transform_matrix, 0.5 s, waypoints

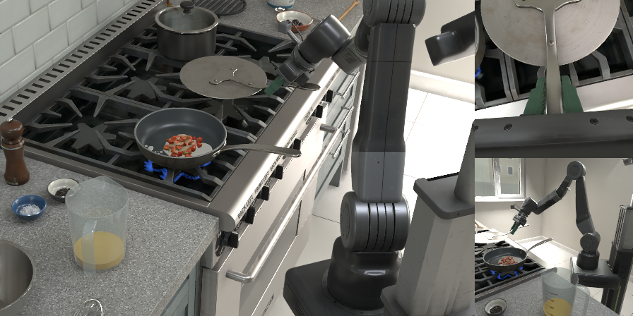R 583 -14 115, 46 34 -82, 59 -80 0, 20. Camera -939 767 1086, 75 -34 -57, -38 -92 6
matrix: 0.661 0.595 0.458 0.583 0.489 -0.804 0.339 -0.014 0.570 0.000 -0.822 0.115; gripper: 0.020

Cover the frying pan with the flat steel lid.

matrix: 0.437 0.840 0.321 0.505 0.688 -0.542 0.482 0.074 0.579 0.010 -0.815 0.124; gripper: 0.000
